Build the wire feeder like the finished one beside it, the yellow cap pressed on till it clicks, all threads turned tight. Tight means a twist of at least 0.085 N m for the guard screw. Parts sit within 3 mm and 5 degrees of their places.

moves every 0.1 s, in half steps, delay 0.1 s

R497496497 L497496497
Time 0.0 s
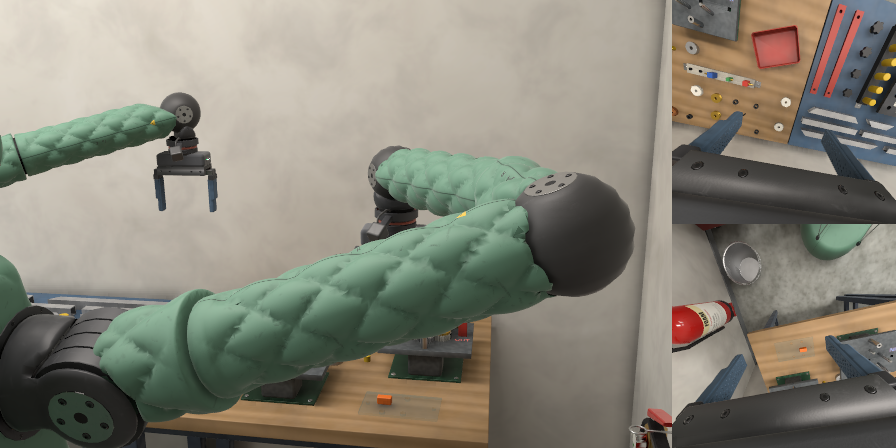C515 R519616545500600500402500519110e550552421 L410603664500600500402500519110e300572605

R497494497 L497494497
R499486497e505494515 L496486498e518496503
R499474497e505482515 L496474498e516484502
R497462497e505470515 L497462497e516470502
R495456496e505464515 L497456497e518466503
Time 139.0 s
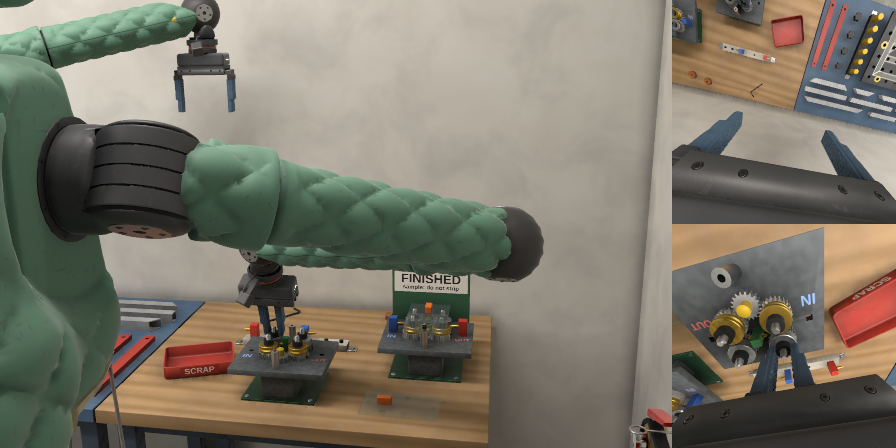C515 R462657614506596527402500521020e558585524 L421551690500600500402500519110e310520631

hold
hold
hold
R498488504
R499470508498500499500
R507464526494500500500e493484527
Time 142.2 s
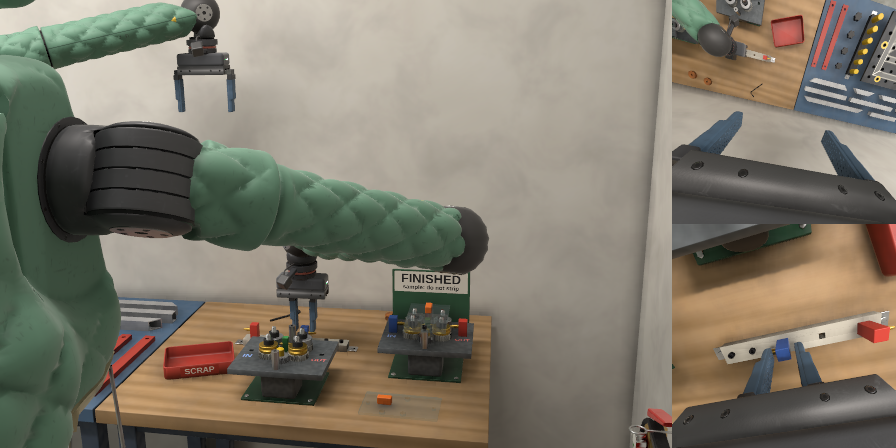C515 R475673654500600500402500520030e542590550 L420551690500600500402500519110e310520631

hold
hold
hold
R498484499e492494514
R498462499
R492436488
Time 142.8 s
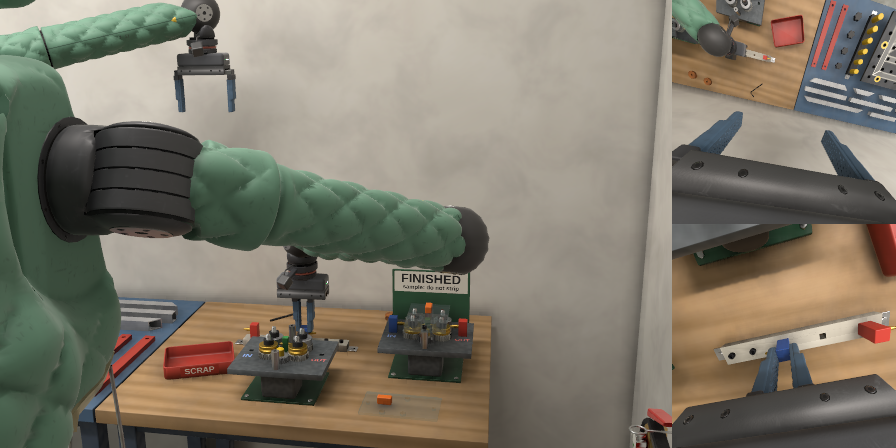C515 R475671654500600500402500520017e543588550 L421551690500600500402500519110e310520631

R481418467
R467416443
R456424426
R450440415e515484484
R447450407e512486487
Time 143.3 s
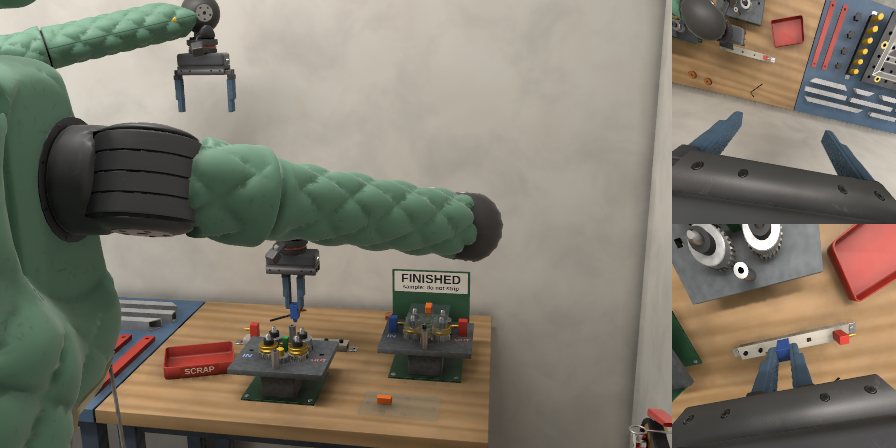C515 R468653642500600500402500520017e549582544 L420551690500600500402500519110e310520631

R444462404e510494487
R443476401e505506489
R442492403e505510489
R449514413
R461532432
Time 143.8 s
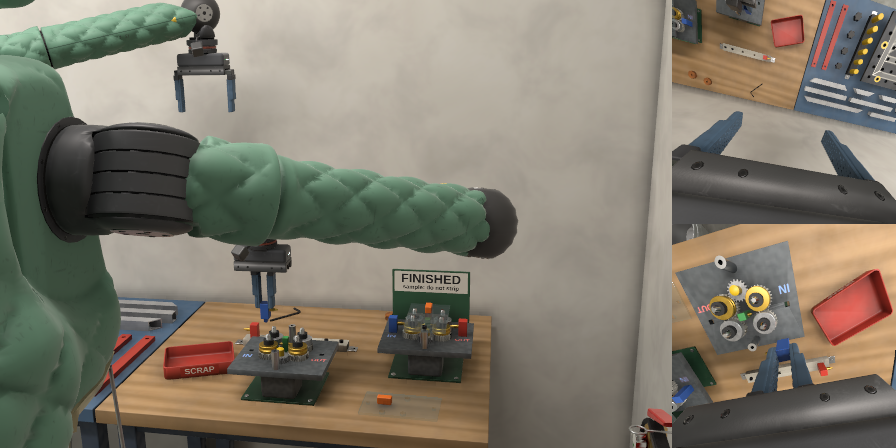C515 R454646618500600500402500520017e552581539 L420551690500600500402500519110e310520631

R475540460
R488534482
R494516493
hold
hold
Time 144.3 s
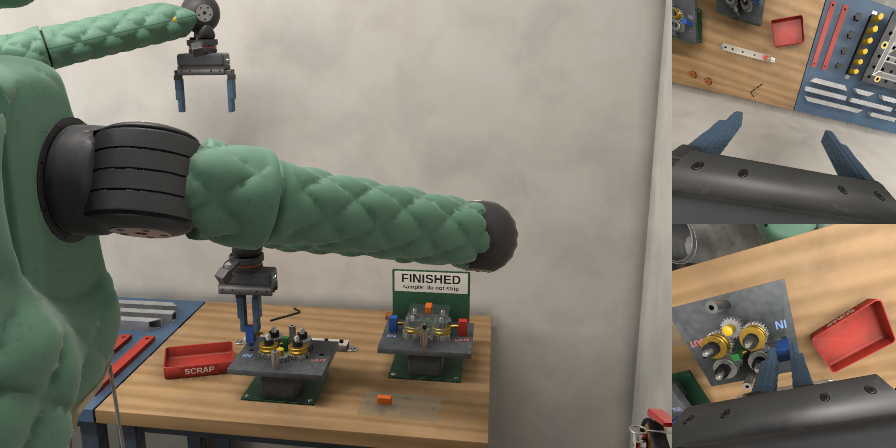C515 R450654610500600500402500520017e551585538 L421551690500600500402500519110e310520631

hold
R499498497
R499504497
R496508498
R496510498
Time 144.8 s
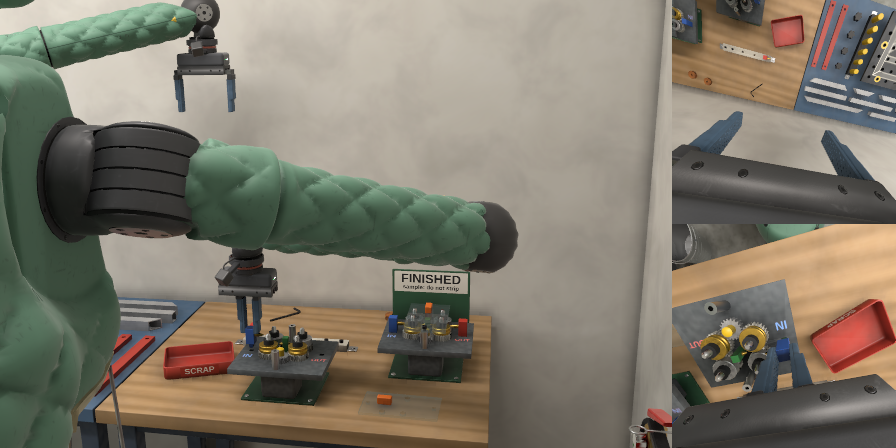C515 R450655610500600500402500520017e551586538 L421551690500600500402500519110e310520631

R496510498
R499508497
R499508497
R499508497
R496506498
